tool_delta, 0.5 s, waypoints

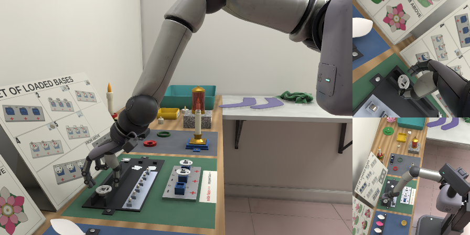R -173 310 599, 0 100 0, -99 0 16, 44, tips 13 11 104, 20 68 105, 5 68 105, -8 34 55. Base. Camera 353, 0 25 97, 100 1 0

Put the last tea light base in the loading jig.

R499500511500500500501t500500500m500500500r500500500 B500500500
